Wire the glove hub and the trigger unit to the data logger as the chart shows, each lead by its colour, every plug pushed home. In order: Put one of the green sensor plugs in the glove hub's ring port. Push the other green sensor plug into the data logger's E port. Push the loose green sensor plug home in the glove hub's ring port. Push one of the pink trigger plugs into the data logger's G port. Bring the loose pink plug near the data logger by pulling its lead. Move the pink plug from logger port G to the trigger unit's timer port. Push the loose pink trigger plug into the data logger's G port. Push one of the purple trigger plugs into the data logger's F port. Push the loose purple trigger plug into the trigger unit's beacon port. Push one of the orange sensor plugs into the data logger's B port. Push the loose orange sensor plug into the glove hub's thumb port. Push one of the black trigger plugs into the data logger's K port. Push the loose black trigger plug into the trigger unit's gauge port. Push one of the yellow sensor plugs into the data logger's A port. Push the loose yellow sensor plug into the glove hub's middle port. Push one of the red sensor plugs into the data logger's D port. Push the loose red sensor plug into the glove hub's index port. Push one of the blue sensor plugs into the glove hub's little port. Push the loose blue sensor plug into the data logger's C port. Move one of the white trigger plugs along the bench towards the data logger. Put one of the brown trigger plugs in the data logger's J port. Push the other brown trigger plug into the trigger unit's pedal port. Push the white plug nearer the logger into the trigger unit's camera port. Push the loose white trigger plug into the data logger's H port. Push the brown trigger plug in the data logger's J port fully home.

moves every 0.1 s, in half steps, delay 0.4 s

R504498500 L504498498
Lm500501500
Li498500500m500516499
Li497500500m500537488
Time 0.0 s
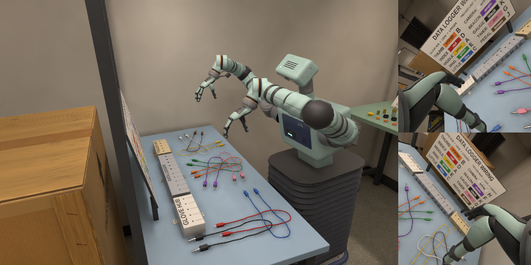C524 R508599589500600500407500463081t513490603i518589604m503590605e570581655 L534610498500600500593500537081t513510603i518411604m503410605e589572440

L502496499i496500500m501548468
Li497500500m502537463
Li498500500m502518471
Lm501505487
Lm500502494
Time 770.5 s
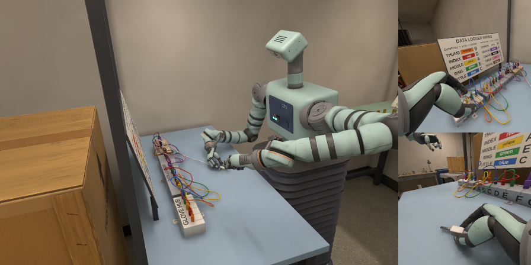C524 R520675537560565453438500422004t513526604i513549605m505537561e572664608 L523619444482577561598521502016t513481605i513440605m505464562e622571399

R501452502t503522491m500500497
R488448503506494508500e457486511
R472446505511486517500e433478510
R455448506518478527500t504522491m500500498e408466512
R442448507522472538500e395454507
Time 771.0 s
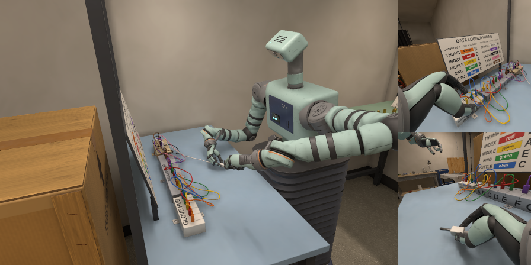C524 R520668538560565453437501422003t512527604i514548605m505537557e568662611 L523619444482577561598521502016t513481605i513440605m505464562e622571399

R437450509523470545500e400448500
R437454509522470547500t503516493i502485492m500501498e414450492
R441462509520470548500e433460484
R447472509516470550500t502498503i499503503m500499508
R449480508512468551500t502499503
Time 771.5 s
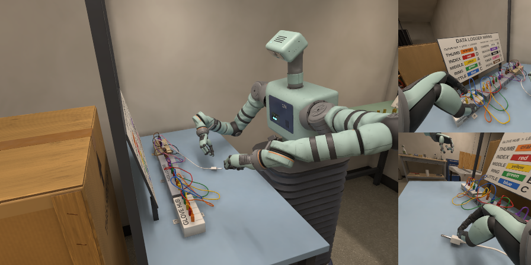C524 R506655540544587478456500410000t511534602i515540603m506537554e544652613 L523619444482577561598521502016t513481605i513440605m505464562e622571399

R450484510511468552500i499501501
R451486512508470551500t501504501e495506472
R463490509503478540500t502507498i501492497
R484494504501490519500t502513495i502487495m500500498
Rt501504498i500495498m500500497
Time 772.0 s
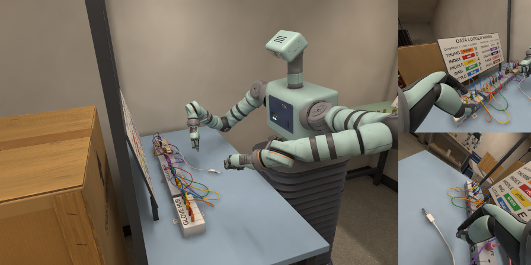C524 R489649543501600499485499401000t512533604i514543606m506536561e532645609 L523619444482577561598521502016t513481605i513440605m505464562e622571399

R503498501
Rt502503499i501497499m500500497
R503494501499500498500t502502499i501498499
R506488500498504490500t501497500i500504501m500500501
R509484496498508479500t501489500i499513501m500500504
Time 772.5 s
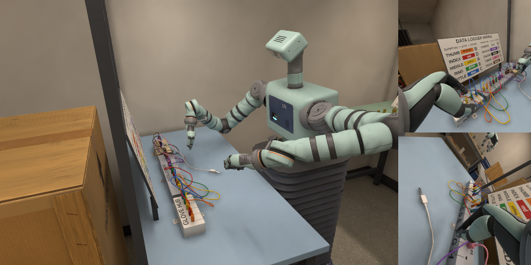C524 R483648543484599500496500400000t511534604i514542605m506536559e533646606 L523619444482577561598521502016t513481605i513440605m505464562e622571399

R516480491498512464500t500486500i498517500m500500505
R519482488495516452500t500488500
R521500487492520443500e487486501
R523522488487522438500e505508496
R526544489485524437500e522526495
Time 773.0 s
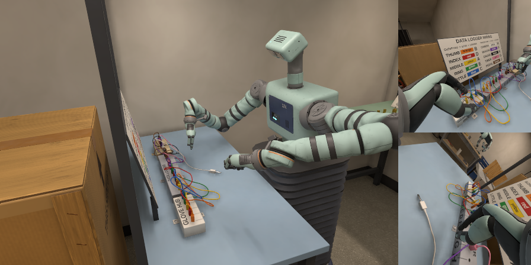C524 R486645542500600500490500400006t513526604i514552606m506536561e528642608 L523619444482577561598521502016t513481605i513440605m505464562e622571399

R526558489482524440500
R526560489482520447500
R522552491484516455500
R517536495488512470500t500501500
R514520497493508483500
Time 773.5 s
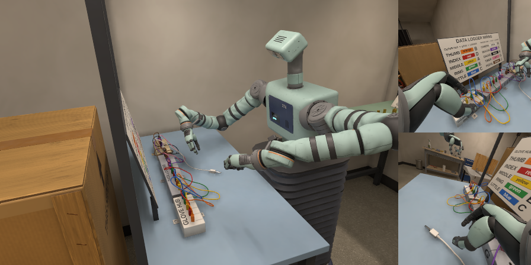C524 R494653538553583483469500405017t512519604i513560605m506536563e531645608 L523619444482577561598521502016t513481605i513440605m505464562e622571399

R508508499497504493500
hold
hold
hold
hold
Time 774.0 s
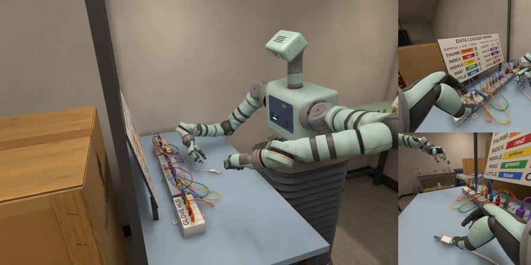C524 R498662535570564469460500408016t512519604i513560605m506536563e537650606 L523619444482577561598521502016t513481605i513440605m505464562e622571399

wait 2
R508504499
R516512496
R527522491
R536530487500498500500e531524487
R536532487e533524484
R529532492
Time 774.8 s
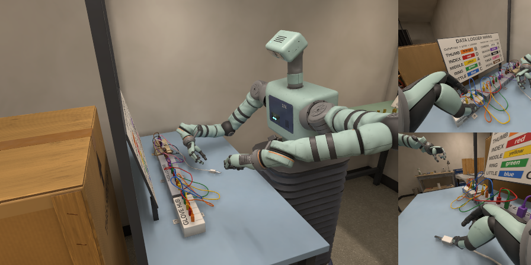C524 R500663535570564469460500408016t512520604i513560605m506536563e539651606 L523619444482577561598521502016t513481605i513440605m505464562e622571399

R518528497
R506520500
R503514501
R501508502
R501502502
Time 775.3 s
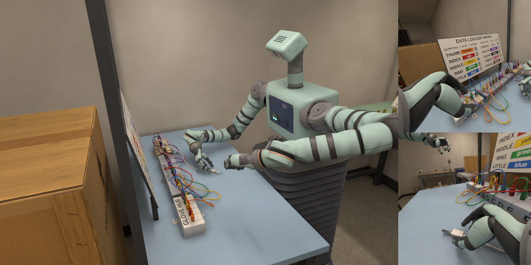C524 R508672532570564470461500408016t512520604i513560605m506536563e547657603 L523619444482577561598521502016t513481605i513440605m505464562e622571399

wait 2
Rt500504500i500496500
hold
Rt500504500i500496500
Rt500504500i500496500
Rt500504500i500496500
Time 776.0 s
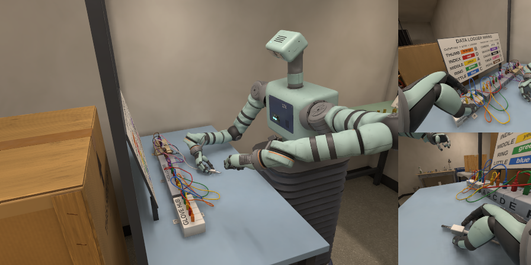C524 R508675532570564470460500408015t512520604i513559605m506536563e547657603 L523619444482577561598521502016t513481605i513440605m505464562e622571399

Ri500496500
Rt500504500i500495500
Rt500504500i500495500
Rt500501500i500499500
Rt501509497i502491497m500500498
Rt502518493i503482492m500500497
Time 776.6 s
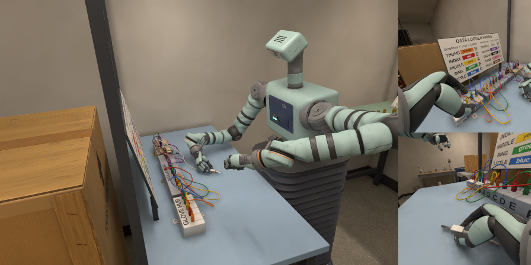C524 R508675532570564470460500408006t513526604i513553605m506536563e547657603 L523619444482577561598521502016t513481605i513440605m505464562e622571399

Rt502523490i504477489
R503492501m500500497
R503484501t502523490i504478490m500500497
R501472502
R501458502m500500497
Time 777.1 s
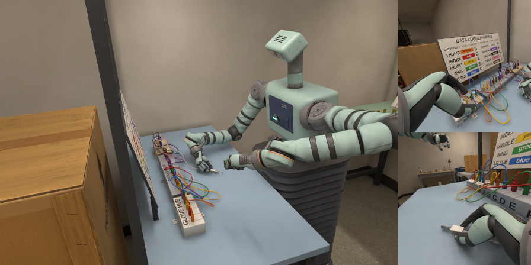C524 R508675532570564470461500408002t513528604i513550605m506536560e547657603 L523619444482577561598521502016t513481605i513440605m505464562e622571399

R495446504502498506500e477486507
R483440507507492517500e464476506
R471434510510486529500t505522490i503477489m500500498e447462507
R459428515512480540500e434448508
R451428518514476550500e434444503
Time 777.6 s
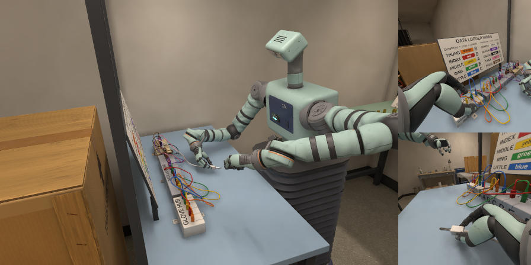C524 R507666532569566471461500408002t511529604i514550605m506536556e544655605 L523619444482577561598521502016t513481605i513440605m505464562e622571399

R452436520513476553500t505522491m500501498e445450499
R454450519512476556500e461464494
R456470518508476557500e478482489
R460484519506474556500e495500487
R461492520504474557500e508514484
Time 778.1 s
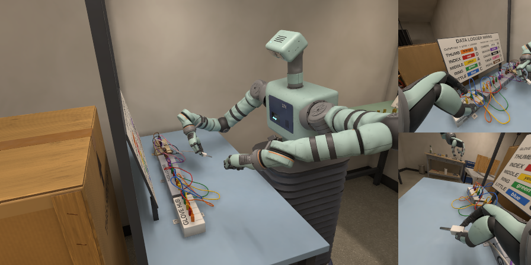C524 R494649536541591491479500402002t512529604i514550605m506537554e528642607 L523619444482577561598521502016t513481605i513440605m505464562e622571399

R463496520500476558500
R463500520498476557500
R461500520495476556500
R460502519494476554500e534538471
R456502514493480546500e527532465
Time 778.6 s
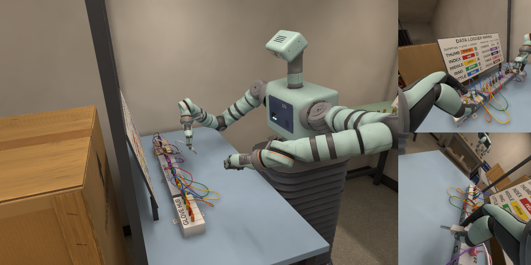C524 R481645542487599499504499400002t514529604i514550605m506538553e528643604 L523619444482577561598521502016t513481605i513440605m505464562e622570399

R448500504492484538500
R444502495494490526500
R443502487496494517500
R453506487498496512500
R471516492499498507500
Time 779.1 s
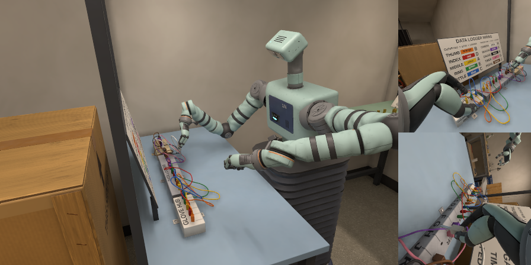C524 R466645545446583486525500403002t514529604i514550605m506538553e535651596 L523619444482577561598521502016t513481605i513440605m505464562e622571399

R488520496497500503500
R497518499
R501512502
hold
hold
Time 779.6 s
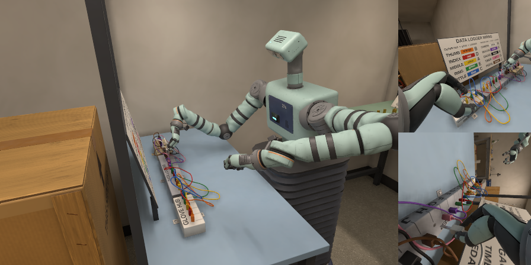C524 R455649542439577482529500404002t514529604i514550605m506538553e532650591 L523619444482577561598521502016t513481605i513440605m505464562e622571399

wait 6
R502498504
R502500504e503502492
R504502505
R504504505501500502500
R502504504
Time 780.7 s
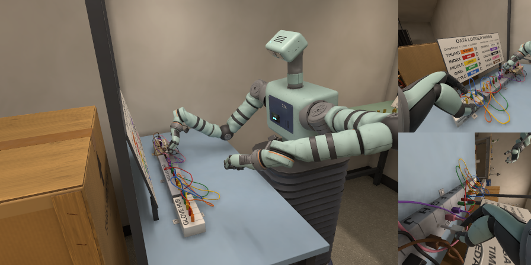C524 R455651542439577482528500404002t514529604i514550605m506538553e533650591 L523619444482577561598521502016t513481605i513440605m505464562e622571399

R498504501
R497504497
R499506498
R503506501
R503506503
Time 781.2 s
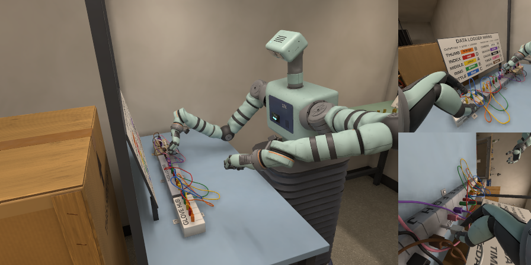C524 R455653542438576482528500404002t514529604i514550605m506538553e534651590 L523619444482577561598521502016t513481605i513440605m505464562e622571399

hold
hold
hold
hold
hold
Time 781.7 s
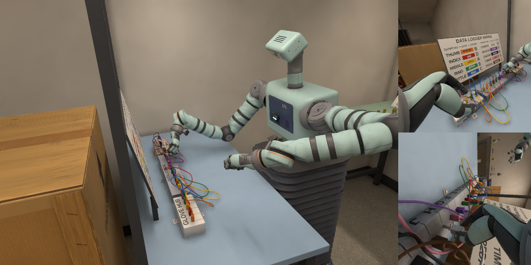C524 R455655542438576482528500404002t514529604i514550605m506538553e535652590 L523619444482577561598521502016t513481605i513440605m505464562e622571399

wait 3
R501502502t502526488i505474487
R501506502t503532483i506468481
R502510504t504533482i507468480
R502514504t504534481i507467480
R500518504
R498520505
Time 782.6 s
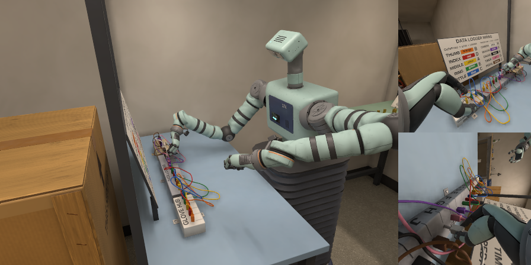C524 R454656542438576482528500404002t513529604i513550605m506537553e535652590 L523619444482577561598521502016t513481605i513440605m505464562e622571399

R498522505
R497526503
R497528503
R495522504
hold
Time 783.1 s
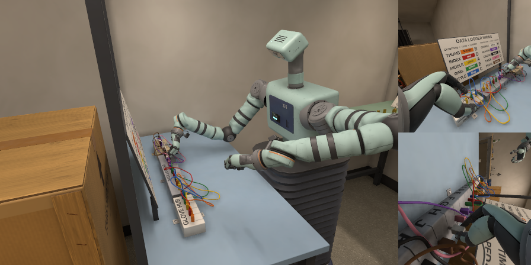C524 R455659542438576481529500404002t511530604i513550605m506537553e536653590 L524618443482577561598521502016t513481605i513440605m505464562e622571399

R497514503
hold
hold
R497510503
R497506503
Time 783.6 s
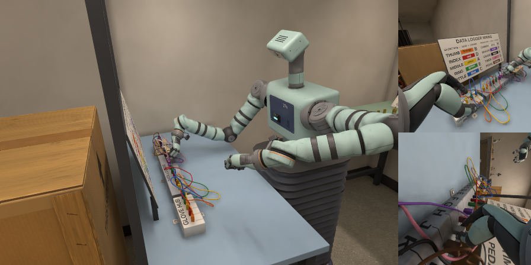C524 R455661542438576481528500404001t511530604i513550605m506537553e537653589 L524619443482577561598521502016t513481605i513440605m505464562e621571399

R499500503
R501494502
R501490502e497498493
R501488502
hold
hold
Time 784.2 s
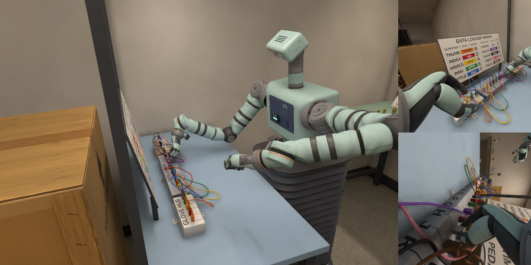C524 R455661542438576482528500404002t512529604i513550605m506537553e537653590 L523619443482577561598521502016t513481605i513440605m505464562e621571399

hold
hold
hold
hold
hold
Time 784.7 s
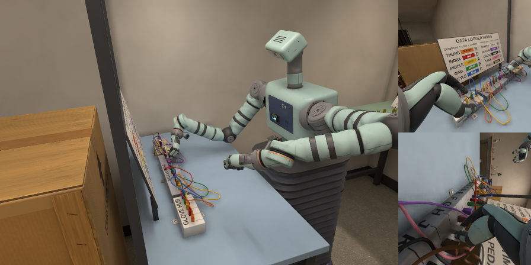C524 R455660542438577482528500404002t514529604i514550605m506537553e537653589 L523619444482577561598521502016t513481605i513440605m505464562e622570399

Rt500518493i503481492
Rt499500500i500499500
Rt500499500i500501500
Rt500499500i500501500
Rt500499499i500501499
Rt500498499i500502499
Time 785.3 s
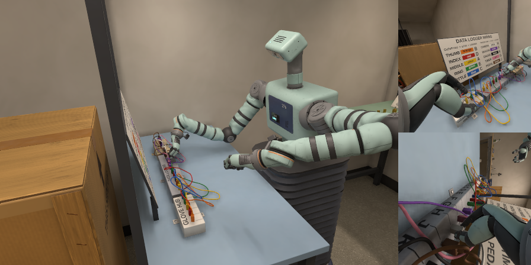C524 R455660542438576482528500404003t515528604i514551605m506537553e537653589 L523619444482577561598521502016t513481605i513440605m505464562e622570399

Rt499494500i500506500m500500503
Rt498493500m500499506
Rt498492501i499503501m500499507
Ri499501500m500499506
Rt497492501i499501500
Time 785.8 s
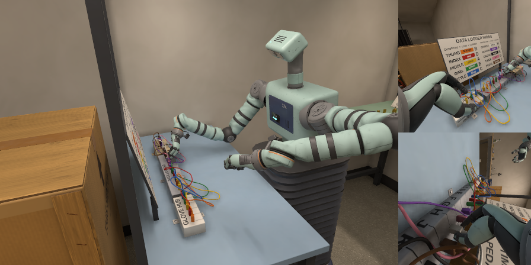C524 R455659542438576482528500404007t514526604i513554605m506537553e537653589 L523619444482577561598521502016t513481605i513440605m505464562e622571399

hold
Rt497492501m499501502
hold
R500494506t497491501i500502500
R505488507
R512478508t497491501
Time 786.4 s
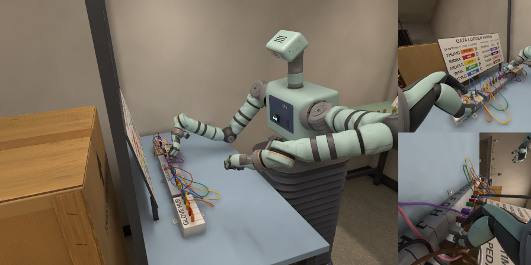C524 R455659542438576482528500404010t513523604i513556605m505536562e537653589 L523619443482577561598521502016t513481605i513440605m505464562e622571399

R522466511i500499500
R526454515i500499500
R525444520t501502500
R519452525t502506500e491490521
R510472530e494492518
R500494530e498498516
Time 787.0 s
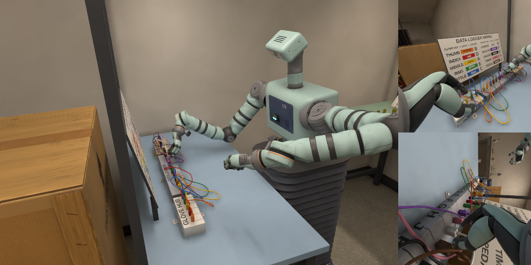C524 R458654543438576482528500404019t511515605i513558605m505537563e537653592 L523619444482577561598521502016t513481605i513440605m505464562e622571399

R494516528e506504508
R494528522
R496524512
R500514506
hold
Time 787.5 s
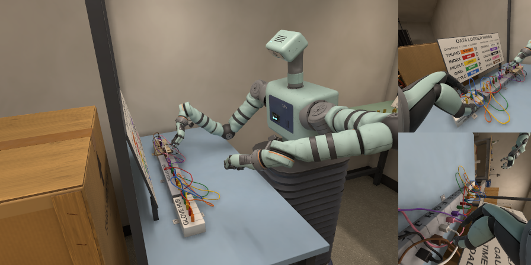C524 R461647550438576482528500404014t512520605i513557605m505537563e537652597 L523619444482577561598521502016t513481605i513440605m505464562e622571399

hold
hold
hold
hold
hold
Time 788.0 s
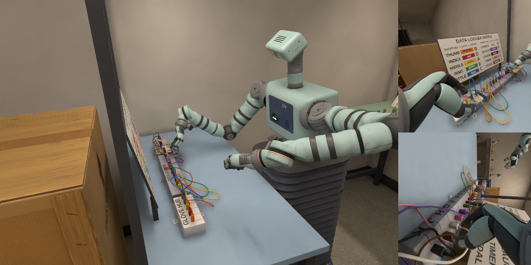C524 R460652553438576482528500404014t512521605i513557605m505537563e538653597 L523619444482577561598521502016t513481605i513440605m505464562e622571399

hold
R496500500t501504499i500497499
R488504498t501514496i501488497m500500498
R481508497t500505499i500496499m500499500
R476510495t501513496i502488496m500500498
R478514494t500494502i499505502m500500501
R482516494500500500500i499506502
R488514498t499491503i498509503
R494514500t500496501i500504501
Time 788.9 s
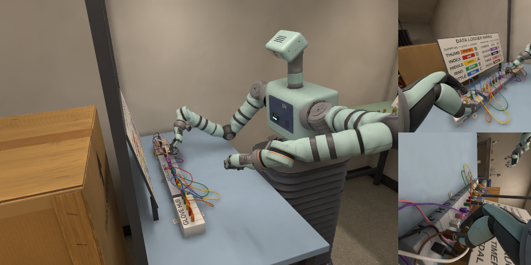C524 R456654552438576482529500404002t513529603i513550604m505537562e536652595 L523619444482577561598521502016t513481605i513440605m505464562e622571399

R498510501i500501500
R500504500
hold
hold
R503498503t500499500
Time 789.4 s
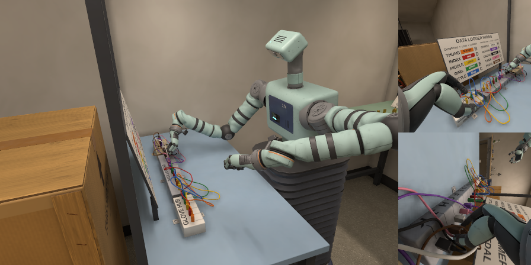C524 R452659550438577482529500404010t513524605i513556606m505537562e535652593 L523619444482577561598521502016t513481605i513440605m505464562e622571399

hold
R501498502
hold
hold
Rt501504500i500497500
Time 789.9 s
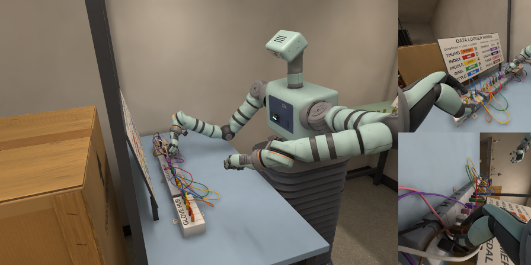C524 R452659550438577482529500404010t512523605i513555605m505537562e536652593 L523619444482577561598521502016t513481605i513440605m505464562e622571399

Rt501505500i500496500
Rt500505500i500496500
Rt500506500i500495500
Rt500506500i499500500
Rt500504499i500496499
Rt502515495i503486495m500500498
Rt503523491i504477491m500500497
Rt504526488i505474488
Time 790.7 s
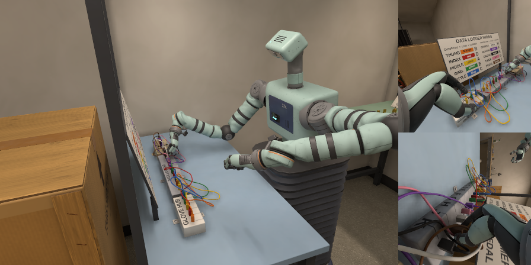C524 R452659550438577482528500404005t512527605i513552606m505537562e535652593 L523619444482577561598521502016t513481605i513440605m505464562e622571399

Rm500500497
Rt503525489m500500497
hold
Rm500500497
hold
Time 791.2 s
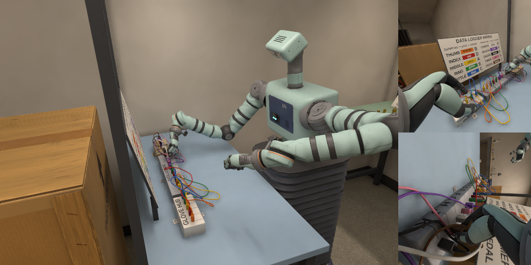C524 R452659550438577482528500404002t513529605i513551605m505537559e535652593 L523619444482577561598521502016t513481605i513440605m505464562e622571399

hold
R501502502t504529486i506472486m500500498
R502506504t505535481i507466480m500500498
R500512504t506536480i508466479m500500498e503504490
R498518505i508465479m500501498
R498518505t507535480
R498516505
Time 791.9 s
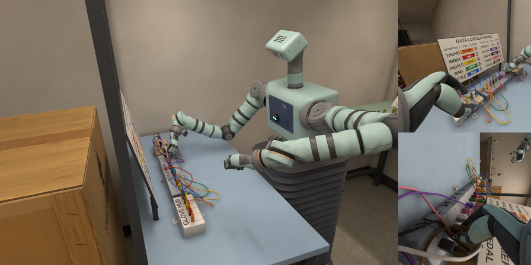C524 R452660550438576482528500404002t512530604i513551605m505537555e536652593 L523619444482577561598521502016t513481605i513440605m505464562e622571399

hold
hold
hold
R499510503
R499506503
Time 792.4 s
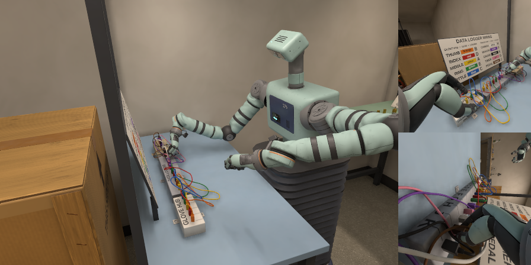C524 R452661550438576481528500404002t510530604i513551605m505538553e536652592 L524619443482577561598521502016t513481605i513440605m505464562e622571399

R499500503
R501492502
R502490504
R503488503
hold
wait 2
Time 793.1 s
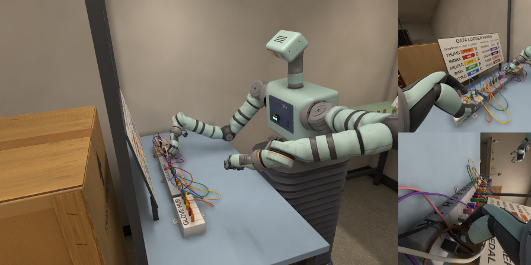C524 R452661550439577482529500404002t512530604i513551605m505538553e536652593 L523619443482577561598521502016t513481605i513440605m505464562e622571399

hold
hold
hold
hold
R503494501
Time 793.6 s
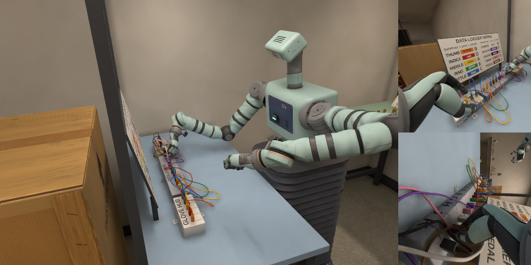C524 R452660550438577482529500404002t513530605i513550605m505538553e536652593 L523619444482577561598521502016t513481605i513440605m505464562e622570399

R503496501
R503500503
R503504503
R503506501
R501506502
hold
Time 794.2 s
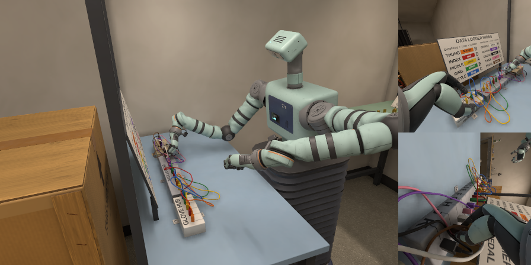C524 R452660550438576482528500404002t513530605i513550605m505538553e536652593 L523618444482577561598521502016t513481605i513440605m505464562e622570399

hold
hold
hold
hold
hold
hold
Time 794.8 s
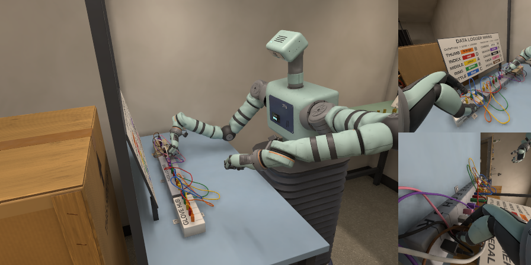C524 R452661550438576482528500404002t511530604i513550605m505538553e536652593 L523619444482577561598521502016t513481605i513440605m505464562e622571399

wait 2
Rt506533483i507468482m500499501
Rt504518492i504481492m500499504
Rt502499499i501499499m500499507
Rt502492500i500506500m500499508
Rt502492500i500507500
Rt502492500i499506500
Ri499506500
Rt501492501i499506500m500500501
R501498502t501491501i499507500
R501496502i499507501
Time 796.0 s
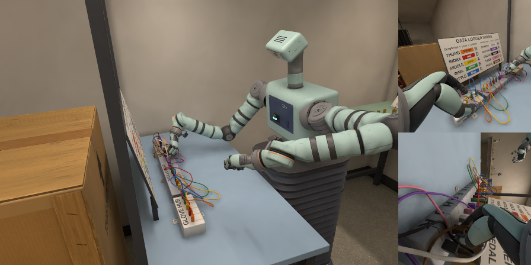C524 R452661550438576482528500404006t512526604i513554605m505536561e536652593 L523619444482577561598521502016t513481605i513440605m505464562e622571399

Rt501490501i499508501
R503494501t501490502
R508486503t500490502
R516472507i498508502
R525458509t499493501
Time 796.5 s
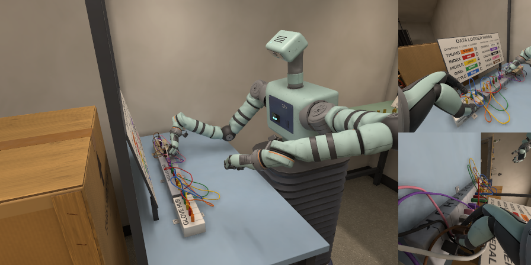C524 R452661550438577482528500404008t513525603i513554604m505536562e536652593 L523619444482577561598521502016t513481605i513440605m505464562e622571399

R533448512t498495500i500499500e502498516
R531450511t498498500i501495499e501498513
R523464510t498501500
R515478505t499504500i500497500
R505490502t500506499i500498500
